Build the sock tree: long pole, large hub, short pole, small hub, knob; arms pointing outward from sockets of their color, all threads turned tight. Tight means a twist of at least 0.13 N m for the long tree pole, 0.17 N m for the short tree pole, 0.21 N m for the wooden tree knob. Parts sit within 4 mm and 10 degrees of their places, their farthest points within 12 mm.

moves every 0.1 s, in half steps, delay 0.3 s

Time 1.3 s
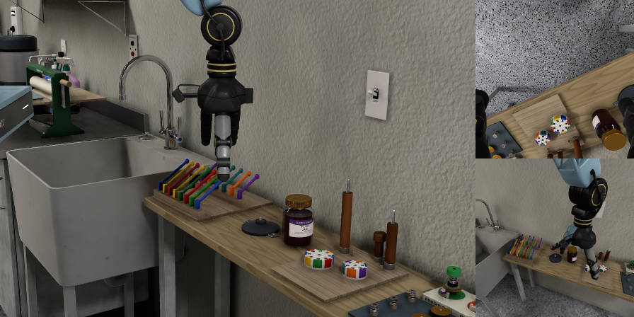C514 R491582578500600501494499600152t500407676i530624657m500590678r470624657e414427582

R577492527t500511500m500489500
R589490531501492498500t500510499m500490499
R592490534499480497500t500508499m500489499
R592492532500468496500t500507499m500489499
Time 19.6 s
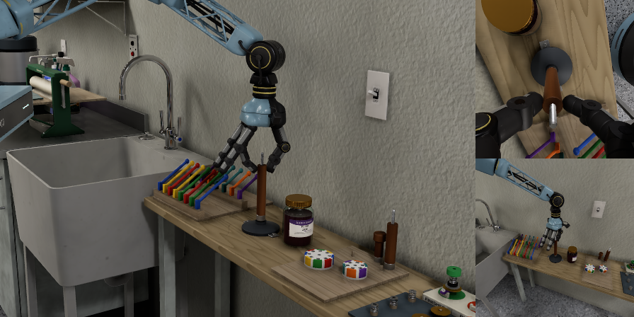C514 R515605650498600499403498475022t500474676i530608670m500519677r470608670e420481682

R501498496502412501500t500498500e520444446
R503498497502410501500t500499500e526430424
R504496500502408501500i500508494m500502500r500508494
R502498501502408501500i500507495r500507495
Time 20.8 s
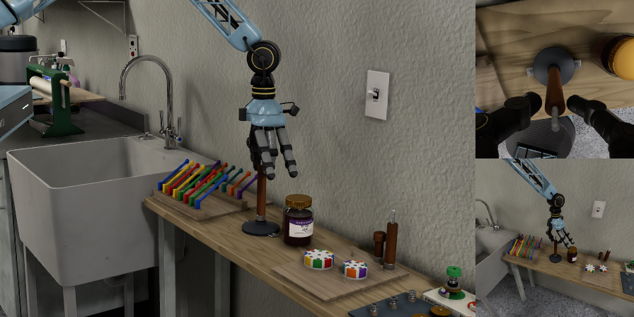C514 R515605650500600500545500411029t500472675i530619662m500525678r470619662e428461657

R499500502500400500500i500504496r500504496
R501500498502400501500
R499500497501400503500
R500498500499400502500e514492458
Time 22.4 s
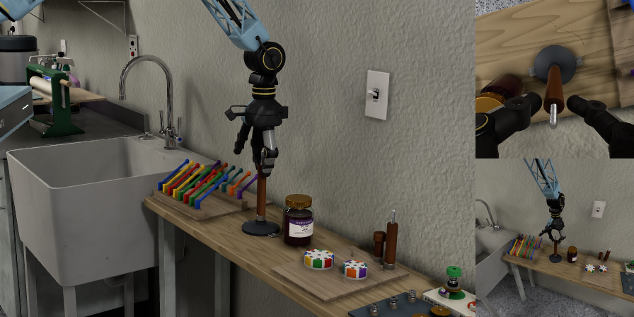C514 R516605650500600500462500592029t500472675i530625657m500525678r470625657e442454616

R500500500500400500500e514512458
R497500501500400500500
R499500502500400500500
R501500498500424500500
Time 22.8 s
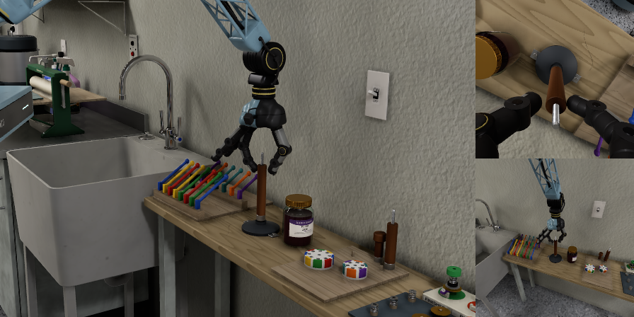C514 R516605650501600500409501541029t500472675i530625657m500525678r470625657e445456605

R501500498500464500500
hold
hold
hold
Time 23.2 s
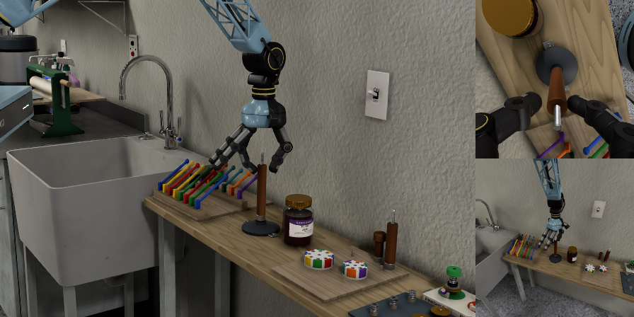C514 R516605650501600500402501479030t500472675i530625657m500525678r470625657e447459596

R499500497501504503500t500503500m500498500
R499500497501506503500t500504500m500496500
R499500497499510502500
R500500500500518500500t500504500m500496500
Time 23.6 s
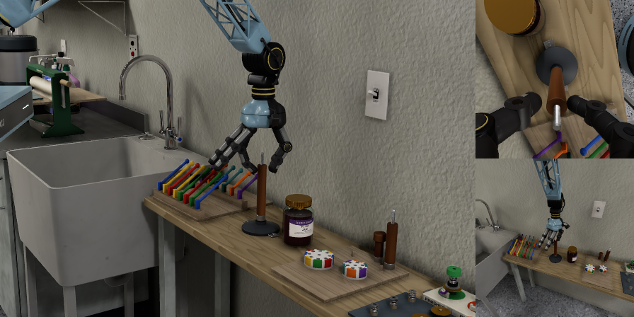C514 R515605650501600500402501479030t500472675i530625657m500525678r470625657e448459596

R499500502500548500500t500504500m500501500
R500500500500580500500t500504500m500502500
R500500500500598500500t500499500m500499500
R498498499500600500500t500503499i500498502m500492498r500498502
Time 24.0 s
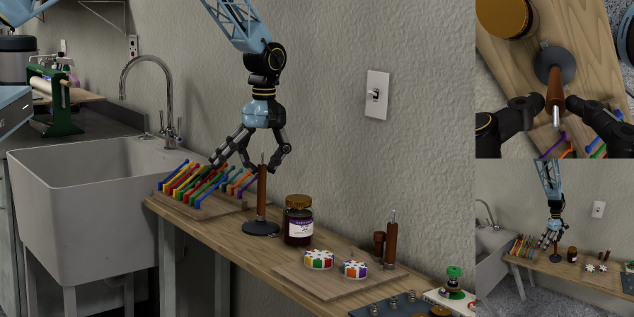C514 R515605650500600500400500491023t500476675i530625657m500522678r470625657e448459596

R499498497500600500500t500508497i500494505m500484495r500494505
R499500497500600500500t500512496i500493506m500481493r500493506
R500500500500600500500i500492506r500492506e482486555
R498498499500600500500t500512496i500492506r500492506
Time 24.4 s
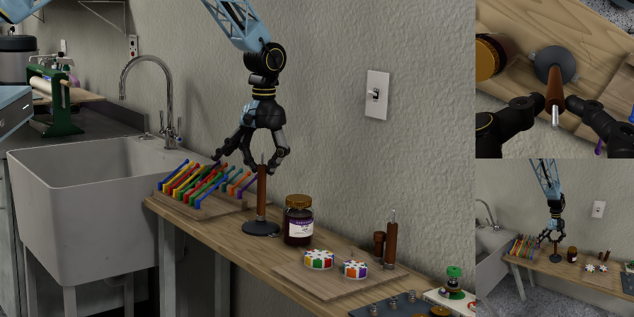C514 R515605650500600501419499559021t500477676i530625657m500521678r470625657e445456604

R498498499498600499500i500492506r500492506
R498498499498602499500i500492505r500492505
R498498499501604498500i500492505r500492505
R498498499501604498500i500492505r500492505
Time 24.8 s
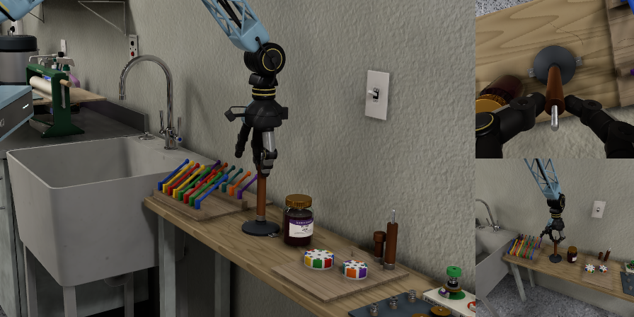C514 R515605650500600501482499598018t500478675i530615665m500520677r470615665e442454615

R498498499500604500500i500492505r500492505
R500498500500606500500i500492505r500492505
R500498500500604500500i500493504r500493504
R500498500498602499500
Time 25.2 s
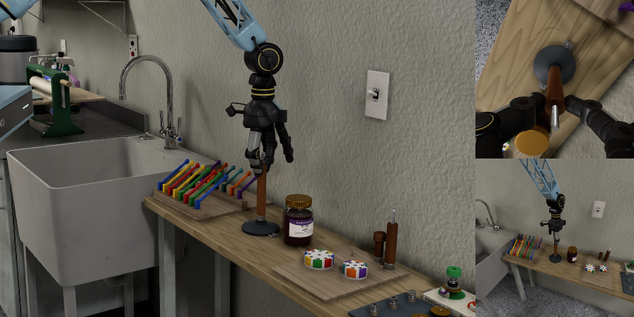C514 R515605649501600501556499583018t500478675i530606671m500520677r470606671e438453626

R500498500498600499500
R500498500501600498500e480510554
R500498500501600498500
R500498500499598497500
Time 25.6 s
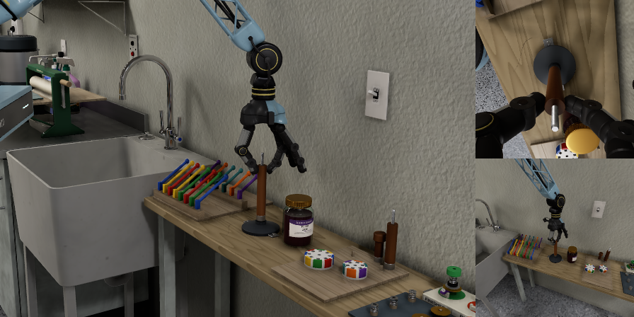C514 R515605649500600500598500519018t500478675i530598675m500520677r470598675e435454637

R500498500498598499500
R500498500500600500500
R501498498501600498500
R501498498499598497500
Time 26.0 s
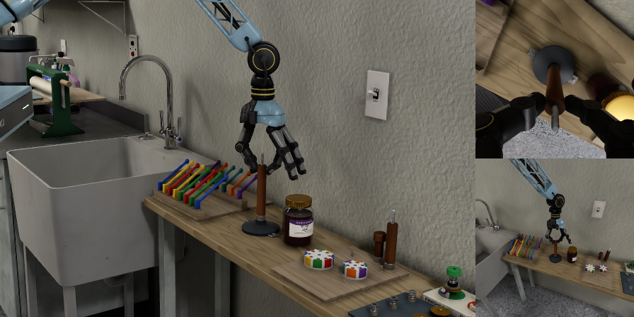C514 R515605650500600500585500447018t500478675i530598675m500520677r470598675e431457648

R501498498498596499500
R501498498500596500500
R501498498501594498500
R501498498499594497500e483528545
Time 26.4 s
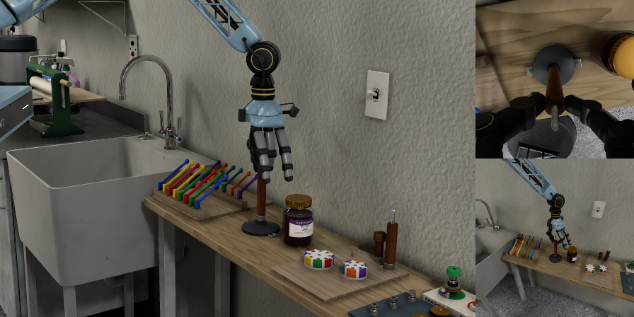C514 R515605650500600500527500404018t500478676i530598675m500520677r470598675e428461658

R501498496498592499500
R500498496498592499500
R500498496501592498500
R500498496499592497500
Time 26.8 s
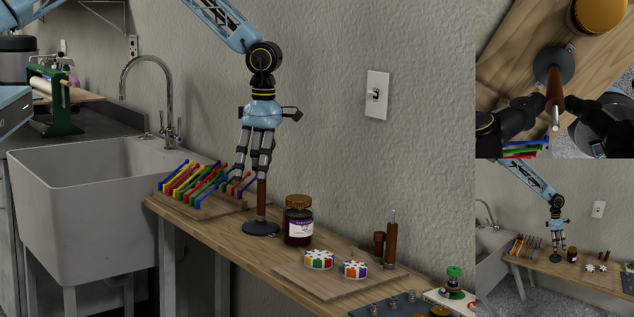C514 R515605650499600500457500410018t500478676i530598675m500520677r470598675e425466666

R500498496498590499500
R500498496500586500500e490530533
R500498496500558500500
hold
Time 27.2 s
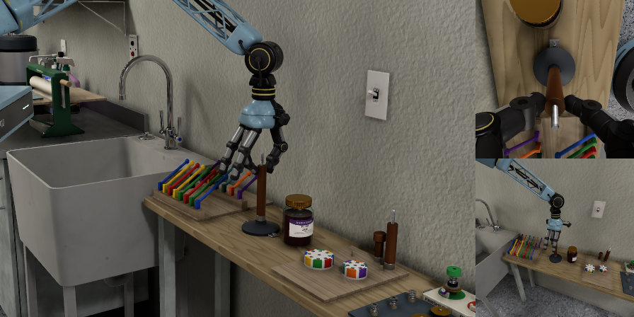C514 R515605650500600500410500457018t500478676i530598675m500520677r470598675e423472674

hold
hold
R498498495500502500500t500507498m500490497
R498498495500506500500t500501500m500499500
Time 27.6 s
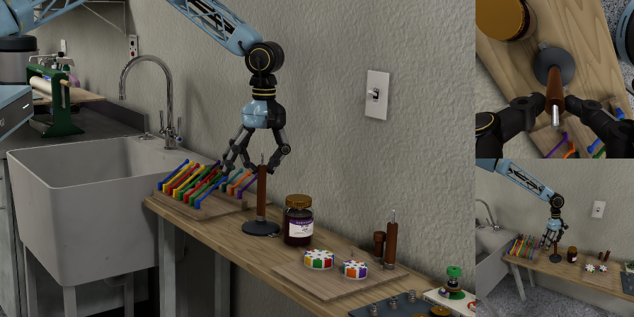C514 R515605650499600500400499490018t500478676i530598675m500520677r470598675e421477678

R498498495500506500500t500499500m500501500
R498498495500504500500
R500500496500500500500t500499499m500501499
R499500497499488502500
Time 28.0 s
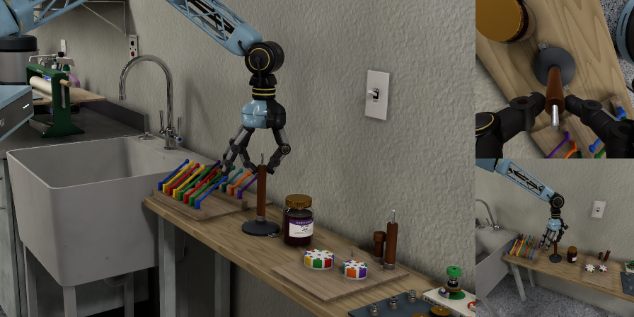C514 R515605650500600501400500493020t500477676i530598675m500521678r470598675e421476678

R499502497499458502500t500497500m500503500e511472470
R500500500500426500500t500497500e516454451
R500498500500410500500t500497500m500502500
R499498502499408502500i500509495m500501500r500509495
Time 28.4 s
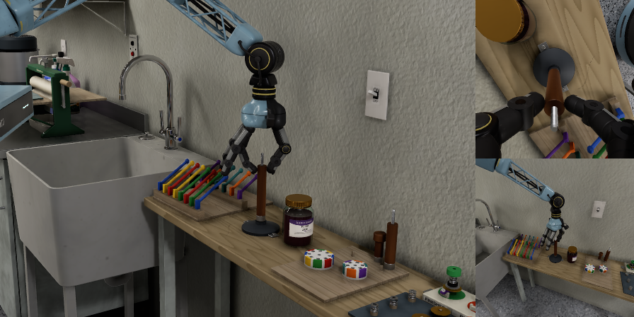C514 R515605650499600500401499487023t500475676i530598675m500522677r470598675e422476678

R499500502499410502500t500499500i500516490m500501500r500516490
R501500498501408503500i500520487r500520487
R501500498502406501500i500515489r500515489
R502498501500406500500i500512491r500512491e511478466
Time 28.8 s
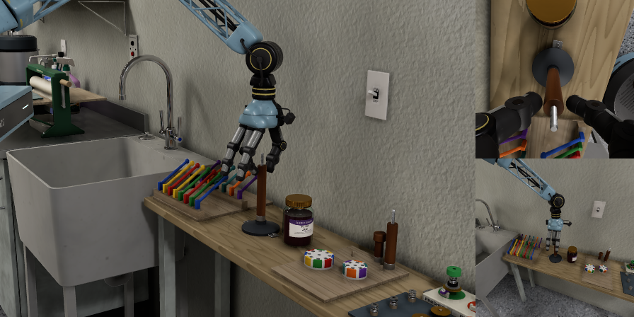C514 R515605650499600499429499429028t500473676i530602674m500524677r470602673e425468669

R500498500500406500500i500508494r500508494
R499500502499404502500
R499500497499404502500i500502498r500502498
R500500500501402503500
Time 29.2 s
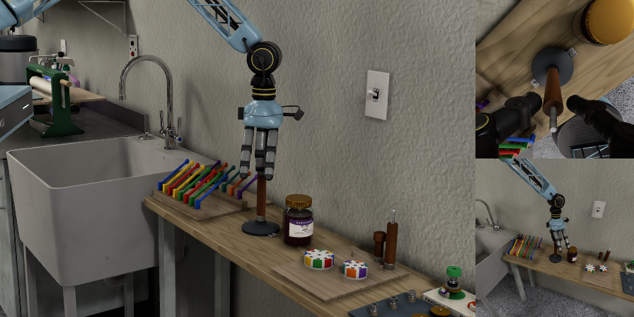C514 R515605650500600499492499400029t500472676i530621660m500525678r470621660e427463660

R500498500501402503500r500502498
R500500500500402500500i500503497r500503497
R500500500500402500500
R498500499499402502500e514488456
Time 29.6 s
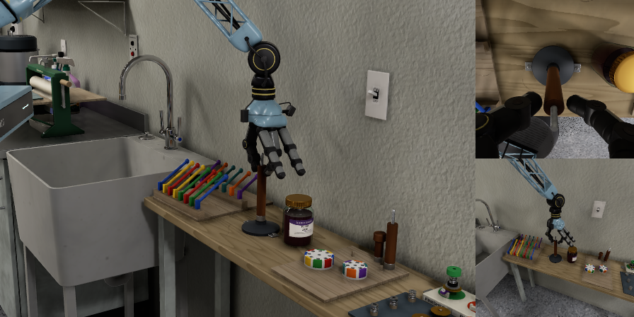C514 R515605650500600499561500421029t500472676i530622659m500525678r470622659e431458651

R501500498501400503500i500504496r500504496
R500500500501398503500
R500498500500396500500
R500500500500396500500
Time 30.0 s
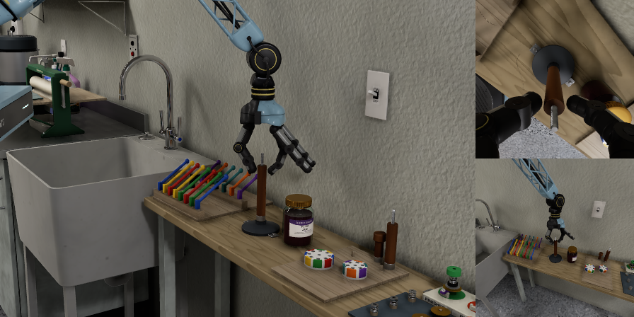C514 R515605649501600499599499483029t500472676i530622659m500525678r470622659e434455641

R500500500499398502500e516498452
R501500498501398503500
R500500500501398503500
R500500500500398500500
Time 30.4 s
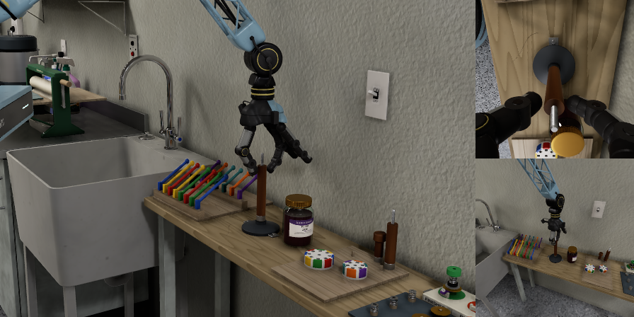C514 R515605650501600500582499557029t500472676i530622659m500525678r470622659e437453630

R500500500500396500500
R500500500500396500500
R501500498499398502500e515508454
R500500500499398502500
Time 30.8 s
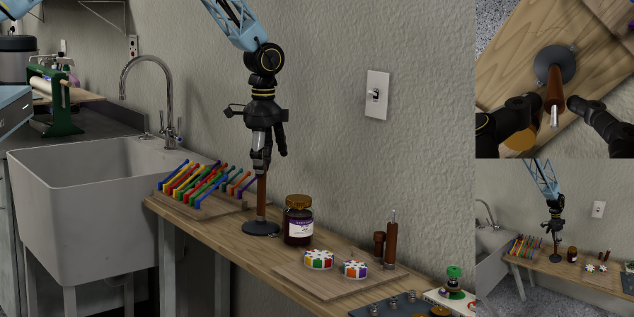C514 R515605650501600500519500598029t500472676i530622659m500525678r470622659e441454619

R499500502500398500500
R500500500502400501500
R500500500500402500500
R500500500500402500500
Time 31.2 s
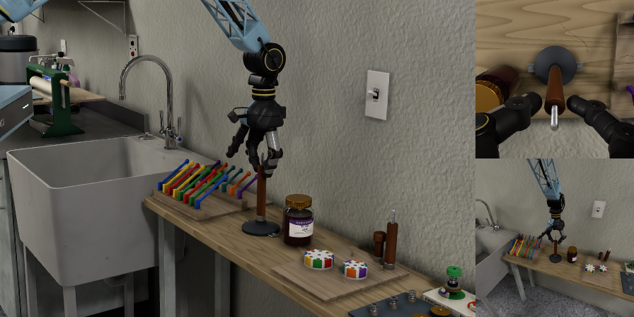C514 R515605650500600500444500583029t500472676i530622659m500525678r470622659e444455608

R500500500500402500500
R501500498499404502500
R500502500499406502500
R499500502500434500500
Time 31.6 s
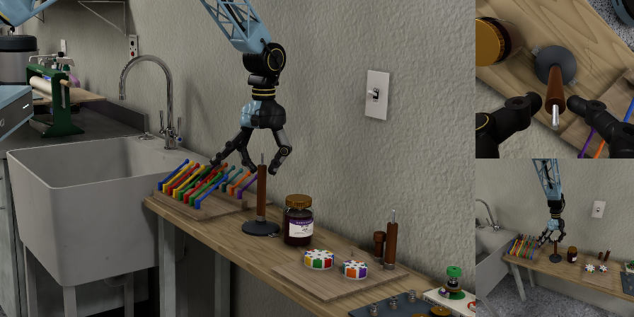C514 R515605650500600500403500523029t500472676i530622659m500525678r470622659e447459598

R500500500500472500500
hold
hold
R500500500501506498500t500502500i500503498m500499500r500503498
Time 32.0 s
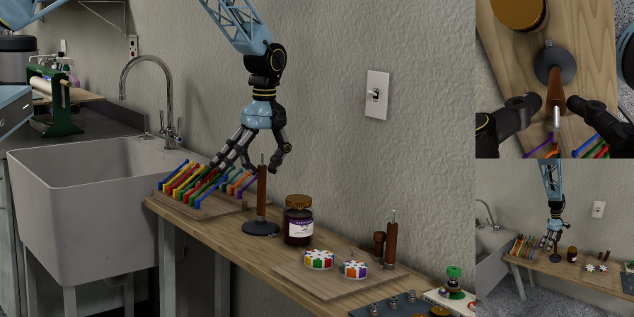C514 R515605650499600500406499466029t500472676i530622659m500525678r470622659e450463589

R500498500501508498500t500505500m500496500
R498498499501510498500
R500500500501516498500t500504500
R500500500500546500500t500504500m500501500
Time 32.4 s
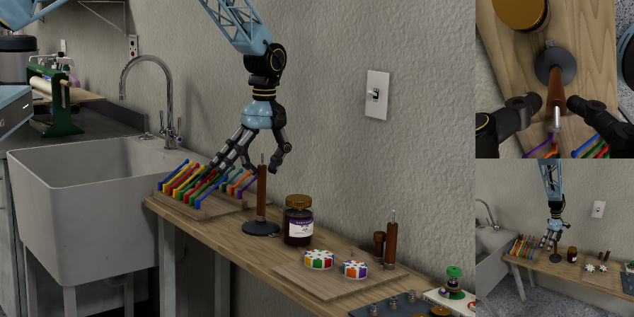C514 R515605649500600500405500468028t500473676i530623658m500524678r470623658e450463589

R500500500502580501500t500504500m500502500
R500500500500596500500t500499500m500499500
R498500499500598500500t500503499i500498502m500492498r500498502
R498500499500596500500t500507497i500493506m500485495r500493506e484480554
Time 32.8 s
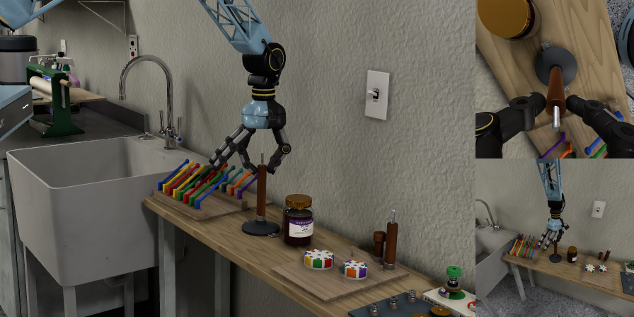C514 R515605649500600500400500493023t500478676i530624657m500523678r470625657e449461592

R500500500500596500500t500512495m500481493
R500498500500598500500i500492506r500492506
R500498500500600500500t500512496i500492506r500492506
R498498499500602500500i500492506r500492506
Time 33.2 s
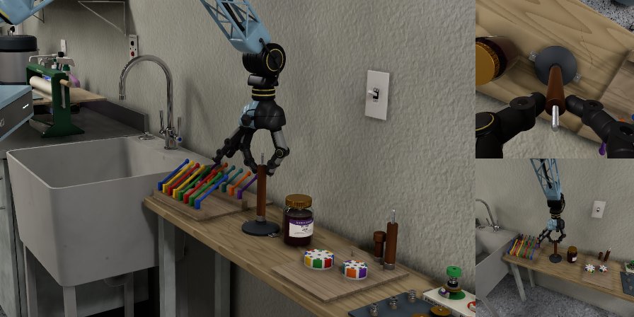C514 R515605650500600500421500562019t500478675i530621660m500521677r470621660e446457602

R498498499501602498500i500492505r500492505
R500498500498602499500i500492505r500492505
R500498500500602500500i500492505r500492505
R499498502500598500500i500492505r500492505
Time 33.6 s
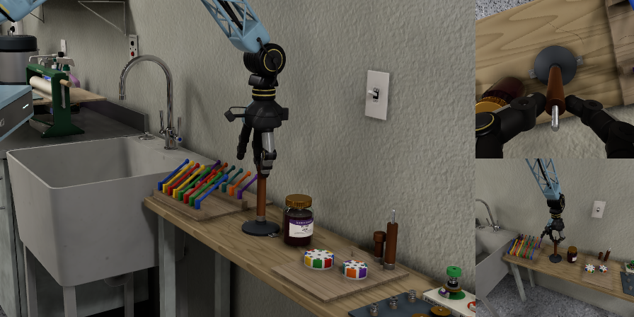C514 R515605649500600500486500599018t500479675i530612667m500520677r470612667e443455612

R500498500500584500500i500492505r500492505
R500498500498570499500
R500498500499562497500
R500498500501562498500
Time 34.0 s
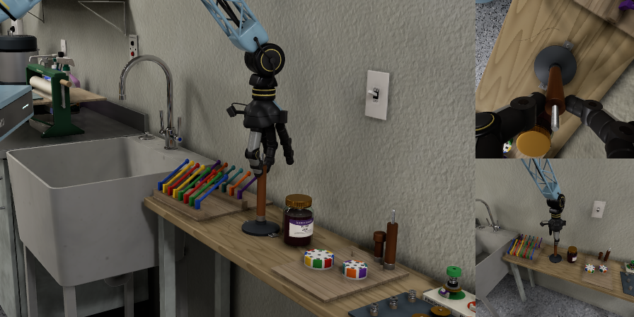C514 R515605649500600500556500583018t500479675i530603673m500520677r470603673e440454622

R500498500500562500500
R502498501500562500500
R502498501501562498500
R500498500501564498500
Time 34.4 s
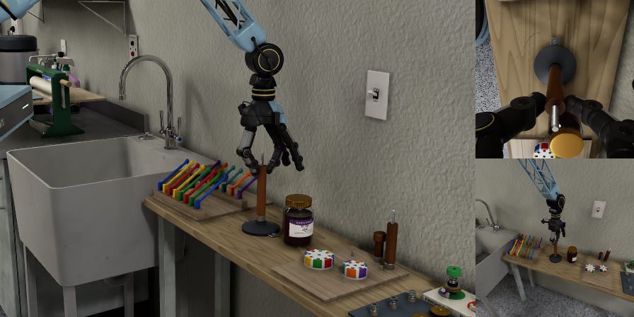C514 R515606649500600500589500546018t500479675i530598675m500520677r470598675e438454629

R500498500500564500500
R502498501500562500500
R502498501500562500500e486508537
R502498501499562497500
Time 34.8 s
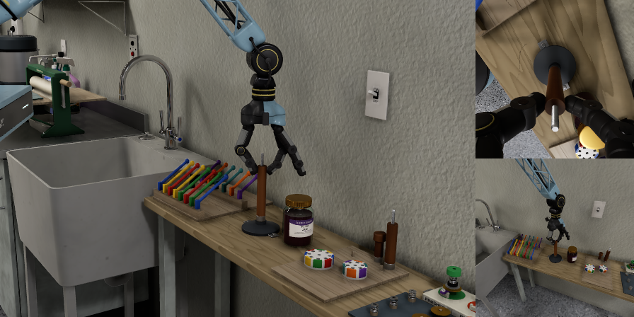C514 R515606649500600500600500500018t500479676i530598675m500520677r470598675e436454635

R502498501499562497500
R503498499501562498500
R503498499500564500500
R503498499500564500500
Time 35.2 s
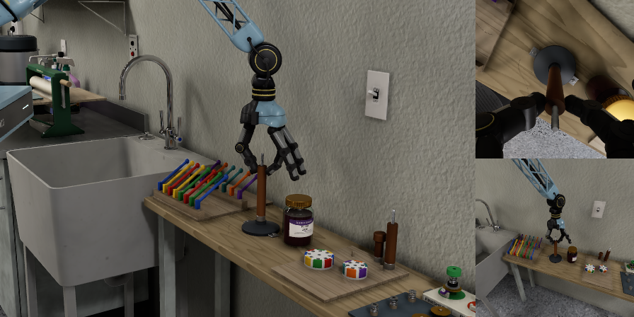C514 R515606650500600500589500455018t500479676i530598675m500520677r470598675e433456643

R503498499498562499500
R503496499499562497500
R503498499499562497500
R501498498501564498500
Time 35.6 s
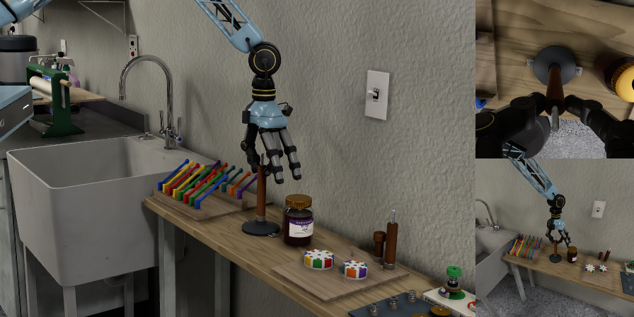C514 R515606650499600500558501419018t500478676i530598675m500520677r470598675e432458649

R503498497500564500500
R503498497500564500500
R501496496498562499500
R501498496498562499500
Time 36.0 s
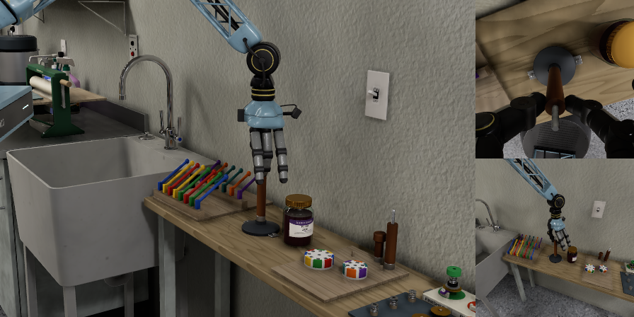C514 R515606650500600501515501401018t500479676i530598675m500520677r470598675e429460655

R501498496501564498500
R500498500500478500500
R498500499
hold
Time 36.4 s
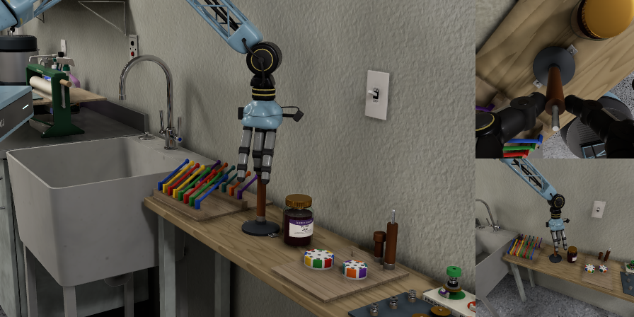C514 R515606650500600500469500405018t500479676i530598675m500520677r470598675e427463661

hold
hold
R499500497500518500500t500515494m500480492
R498500499500532500500t500521491i500500499m500471487r500500499
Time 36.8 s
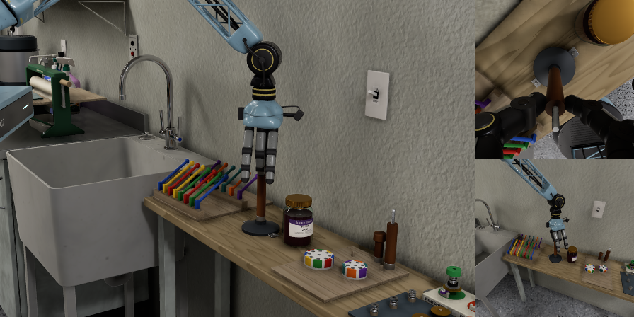C514 R515606650500600500484500401019t500479676i530598675m500520677r470598675e428462659

R498500499500524500500t500522490m500469486
Rt500523490i500499500m500468485r500499500
R498498499500502500500i500497501r500497501
hold
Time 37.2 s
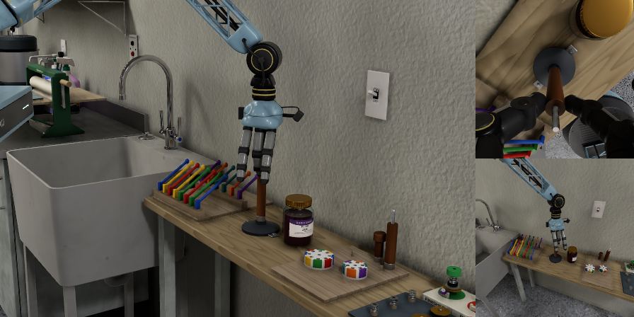C514 R515606650500600500470500405018t500479675i530598675m500520677r470598675e427463661

R498498499500502500500
R498498499500508500500
R498498499500514500500
hold
